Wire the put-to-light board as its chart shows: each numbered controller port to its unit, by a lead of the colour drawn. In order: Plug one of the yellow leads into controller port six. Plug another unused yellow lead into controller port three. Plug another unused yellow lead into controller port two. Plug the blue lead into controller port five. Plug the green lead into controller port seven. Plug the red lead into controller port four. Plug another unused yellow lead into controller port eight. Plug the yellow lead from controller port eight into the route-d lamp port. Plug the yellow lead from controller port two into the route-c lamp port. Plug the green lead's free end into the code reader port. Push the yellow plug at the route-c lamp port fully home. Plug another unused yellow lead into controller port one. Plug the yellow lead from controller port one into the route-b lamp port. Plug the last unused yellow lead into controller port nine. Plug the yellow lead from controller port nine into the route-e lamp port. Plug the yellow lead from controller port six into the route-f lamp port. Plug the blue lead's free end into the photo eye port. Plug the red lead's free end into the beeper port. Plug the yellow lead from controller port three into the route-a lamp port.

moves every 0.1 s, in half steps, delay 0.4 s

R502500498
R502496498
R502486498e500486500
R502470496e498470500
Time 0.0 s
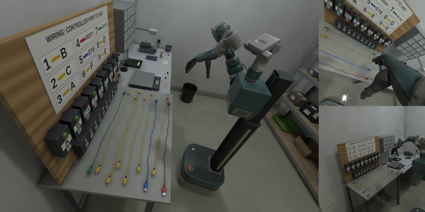C540 R567590435499600500403499526096t515488623i521606624m504606625r487607622l472604602e606550511

R502456496e498456500
R502446496e500452498
R502442498e502452500
R502450498e500454500
R502454498e500456500
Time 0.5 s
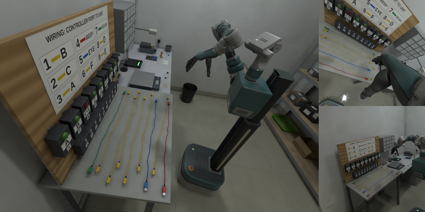C540 R567586435499600500403499526096t515488623i521606624m504606625r487607622l472604602e607545511

R502456498e500458500
R502460496e498460500
R502460496e498458500
R502456496e498456500
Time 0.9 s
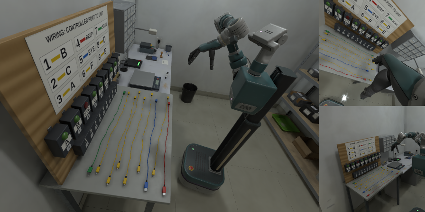C540 R567575436499600500404499526096t515488623i521606624m504606625r487607622l472604602e607535511

R502454498e500456500
R502458498e498458500
R502468498e496460502
R502482498e496472502
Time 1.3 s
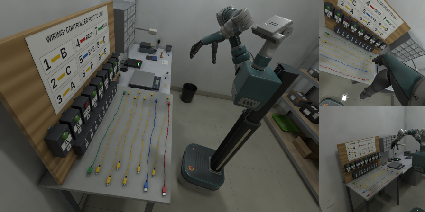C540 R567567435499600500403499526096t515488623i521606624m504606625r487607622l472604602e607526511

hold
hold
hold
hold
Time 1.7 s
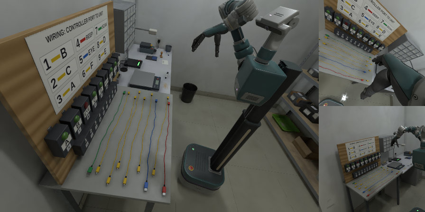C540 R567559436499600500403499526096t515488623i521606624m504606625r487607622l472604602e606518511

hold
R502498496 B502503503
B506510512
B513520525
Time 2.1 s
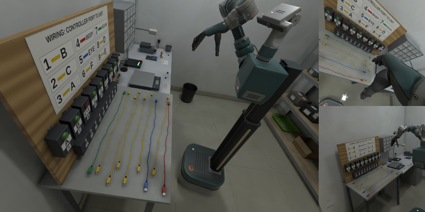C540 R567559436499600500404499526096t515488623i521606624m504606625r487607622l472604602e606518511

B520530539
B526540550
B530548559
B532555566
B534558571
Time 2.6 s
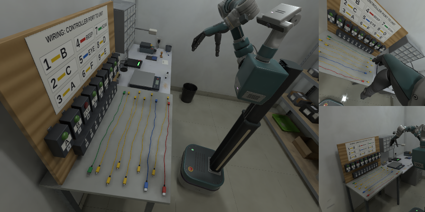C540 R564558428499600499402499522096t515488623i521606624m504606625r487607622l472604602e596518501

B535560574
B535560574
B534559572
B532555567
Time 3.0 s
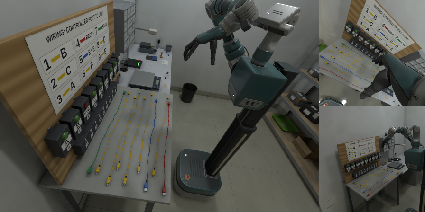C540 R551559399499600500400499507096t515488623i521606624m504606625r487607622l472604602e576518480

B529548560
B525541551
B520532541
B514522529
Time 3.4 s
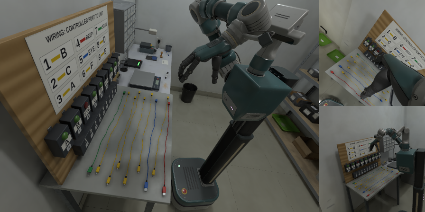C540 R543559351499600500401499484096t515488623i521606624m504606625r487607622l472604602e546518432

B508512516
hold
hold
hold
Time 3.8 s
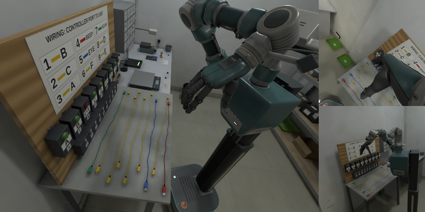C540 R544559321499600500404499471096t515488623i521606624m504606625r487607622l472604602e536518406

hold
hold
hold
hold
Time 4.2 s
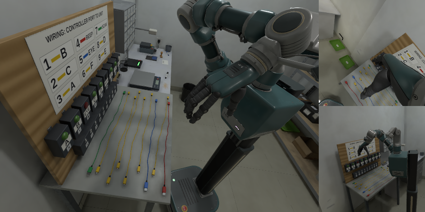C540 R544558319499600499405499469096t515488623i521606624m504606625r487607622l472604602e536518404

hold
hold
Rm500499500
Ri498500500m500485500r500492501l500499501
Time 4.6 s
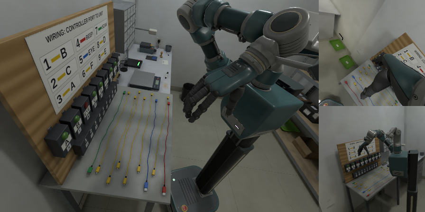C540 R544559319500600499405499469096t515488623i521606624m504606625r487607622l472604602e535518404

Ri496500500m500453485r500462496l502480507
Ri495500500m501444465r502437471l505448498
Rm502457453r502445450l507437472
Ri498500500m502481463r502472451l505457452
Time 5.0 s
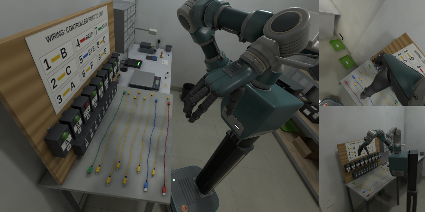C540 R544558319499600499405499469096t515488623i521606624m504603625r487605622l472604602e535518404

Rr501494471l503484462
Rl500501482
Rr500501497l500501495
R504502498r500501499l500501497
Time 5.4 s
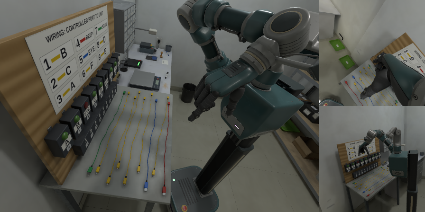C540 R544558319499600499405499469072t515488623i516604624m506545581r489540577l479539580e535518404

R506504494498500496500
R511512487493502488500
R517518481489504479500l501500499
R525526475482506471500
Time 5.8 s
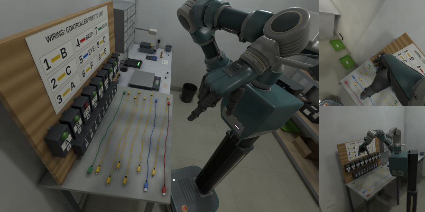C540 R544558319499600499405499469072t515488623i516605624m506543575r490540567l478539562e535518404

R532530468478508461500e472530499
R542532462475512449500e468538500
R550528457473516439500e462548498
R556524453472522429500e456558496
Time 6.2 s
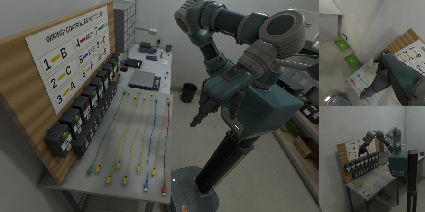C540 R546561316510599494405508470072t515488623i516605624m506543575r490541567l479539560e533520403

R558516453472528419500e452568497
R557504451475534407500e452576499
R553490451479538397500
R544476452484544387500
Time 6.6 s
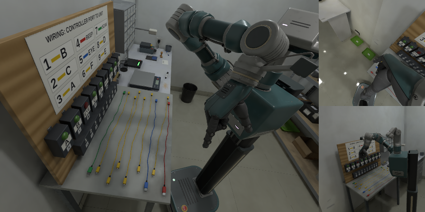C540 R557567306548583471413543476072t515488623i516605624m506543575r490541567l479539560e525531402

R528462454492548378500
R506454458501550368500
R480450459509550359500
R452456462514548351500
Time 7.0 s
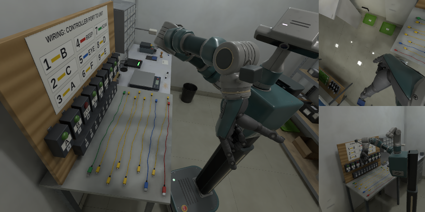C540 R569564295578529445456588484072t515488623i516605624m506543575r490541567l479539560e515547402

R422466468520544345500
R396486473525540338500e493636516
R377512478527534334500e503638518
R363542485527530332500e513638523
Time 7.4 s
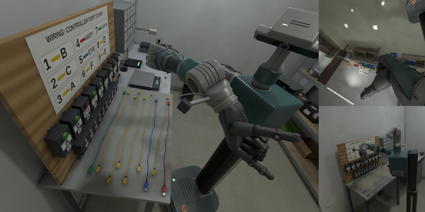C540 R564552286549466420544589489072t515488623i516605624m506543575r490541567l479539560e509568403

R357574494525528332500e523632525
R360606501523526333500e533628526
R368634511519526335500e542620528
R385658522515526339500e548612532
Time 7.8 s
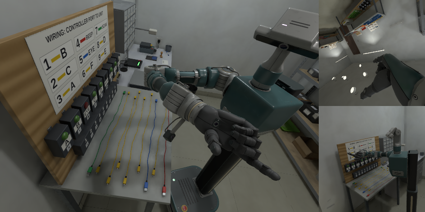C540 R537553281481467408598500479072t515488623i516605624m506543575r490541567l479539560e509594407

R404678533510528345500e554604533
R418688546508536355500e556592539
R425690566509544371500e556578545
R436684583510550389500e553564551
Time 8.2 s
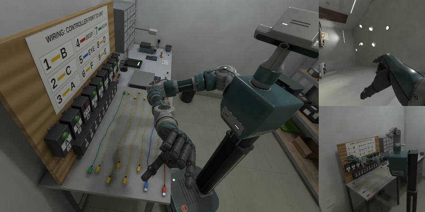C540 R509581284457523413537416460072t515488623i516605624m506543575r490541567l479539560e517617413

R449676595509552405500e551552553
R467664598510552417500e549542549
R481650597510550427500e546532546
R495632592511548437500e540526540
